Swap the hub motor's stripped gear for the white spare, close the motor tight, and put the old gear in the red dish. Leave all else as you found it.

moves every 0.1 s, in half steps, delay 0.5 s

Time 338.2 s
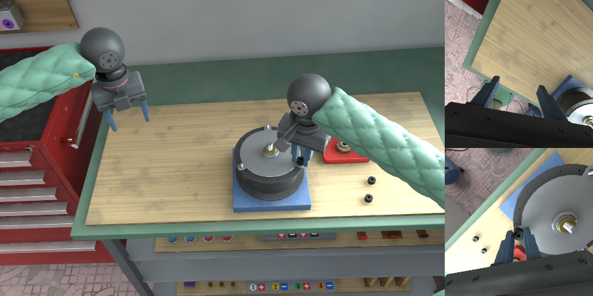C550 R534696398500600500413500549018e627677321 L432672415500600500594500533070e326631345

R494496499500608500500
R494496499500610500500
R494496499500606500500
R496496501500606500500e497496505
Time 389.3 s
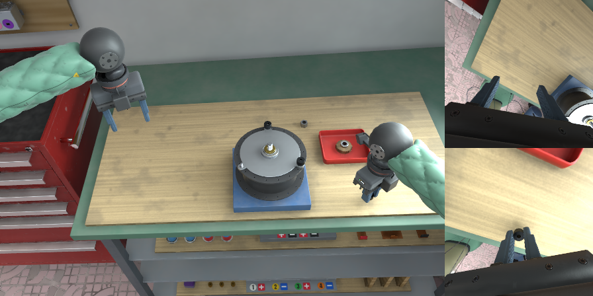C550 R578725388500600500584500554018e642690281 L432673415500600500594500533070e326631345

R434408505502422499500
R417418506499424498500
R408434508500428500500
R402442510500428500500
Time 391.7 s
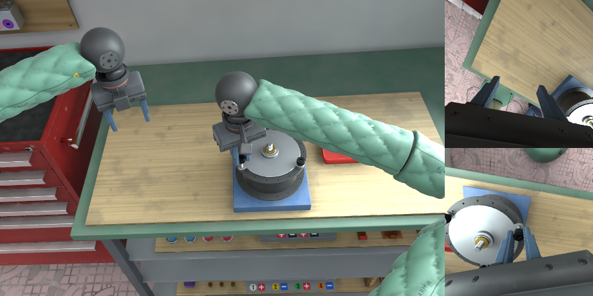C550 R498691398500600500407500463018e608663343 L432672415500600500594500533070e326631345

R497504497502470499500
R499506498502464499500
R497506497500462500500
R499506496500462500500e497508505
R499506496500464500500
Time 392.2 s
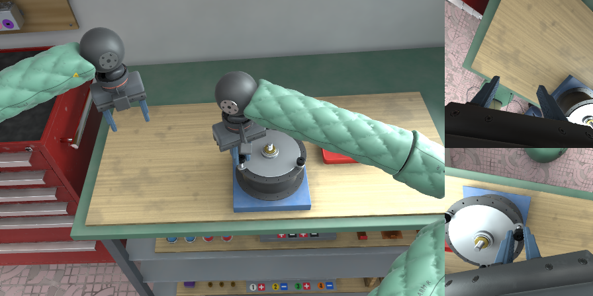C550 R498691398500600500407500463018e608663343 L432673415500600500594500533070e326631345

R499506498500478500500
R499506498
hold
R499500498
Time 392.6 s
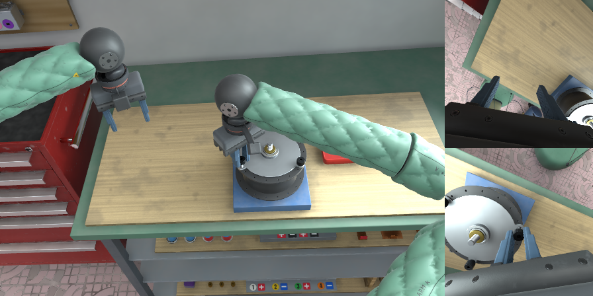C550 R498693398500600500420500440018e608665344 L432673415500600500594500533070e326631345

hold
hold
R499498498500546500500
R499498498500594500500e496488501
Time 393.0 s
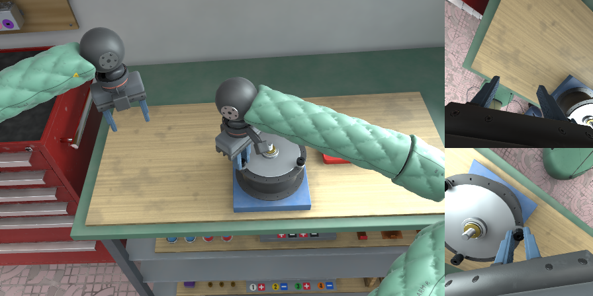C550 R498695398500600500432500427018e608666344 L432672415500600500594500533070e326631345

R499498498500608500500
R499498498500608500500
R499498498500610500500e496488501
R499498498500612500500
R499498498500608500500e494484499
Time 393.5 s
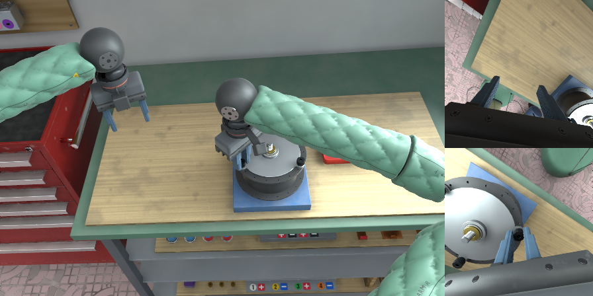C550 R498695397500600500422500438018e608666344 L432672415500600500594500533070e327631345

R499498498500610500500
R499498498500612500500
R499498498500612500500e493484501
R499498498500610500500
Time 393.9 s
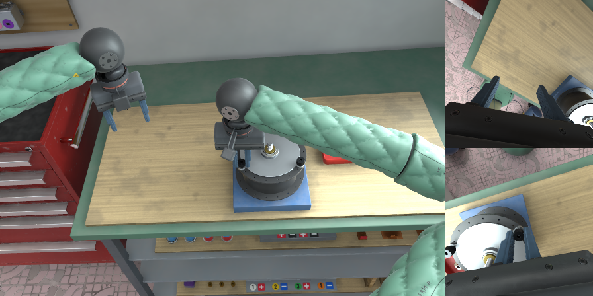C550 R498695398500600500401500516018e609663342 L432672415500600500594500533070e327631345

R499498498500608500500e493484501
R499498498499610498500
R499498498500610500500e493484501
R499498498500610500500
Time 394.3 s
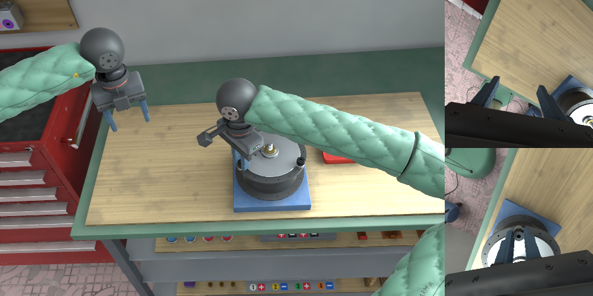C550 R498695397500600500437500577018e609660341 L432673415500600500594500533070e327631345

R499498498500610500500e491484502
R499498498500610500500
R499498498500612500500e490480500
R499498498500608500500
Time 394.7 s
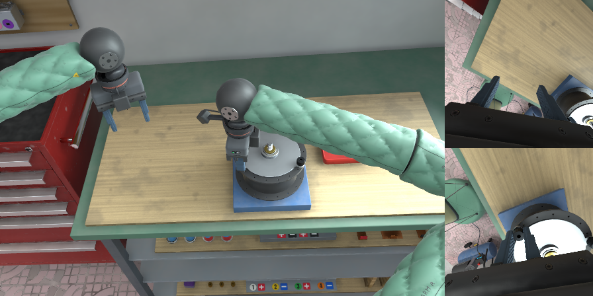C550 R498695397500600500526500597018e609655339 L432672415500600500594500533070e327631345

R499498498500608500500
R499498498500610500500e490482500
R499498498500608500500
R499498498500610500500e490478500
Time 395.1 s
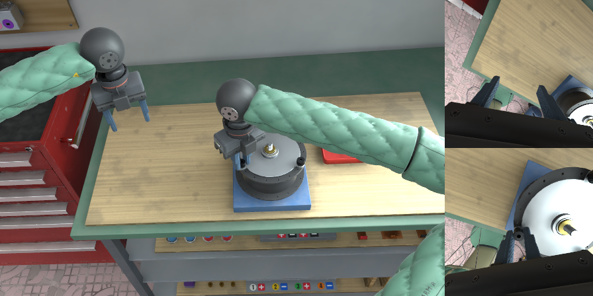C550 R498695397500600500589500545018e608651338 L432672415500600500594500533070e327631346

R499498498500610500500
R499498498500610500500e489476499
R499498498500596500510
R499498498500518500506
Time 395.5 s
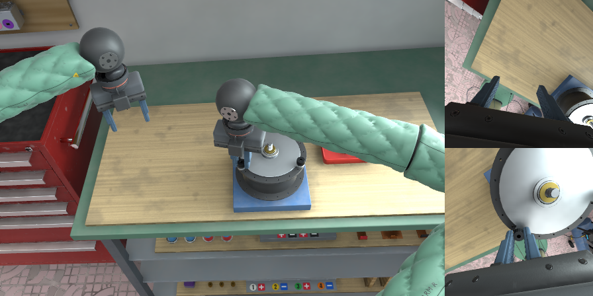C550 R498695397500600500594500465018e608647336 L432673415500600500594500533070e327631345

R499498498500436500500
R499496498500398500500e497524518
R497496497500394500500
R497496497500394500500e496520517
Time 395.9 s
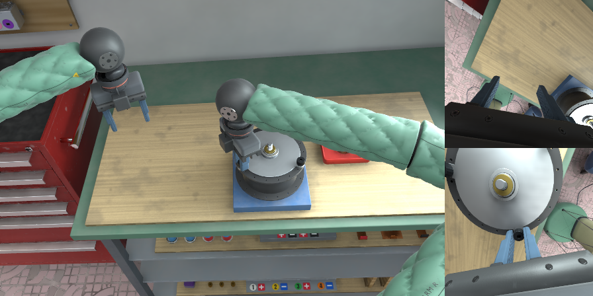C550 R498695397500600500546500411018e607642334 L432672415500600500594500533070e327631346

R497496497500390500500
R497496497500392500500e496522517
R497498497500394500500
R499496498500394500500e497522515
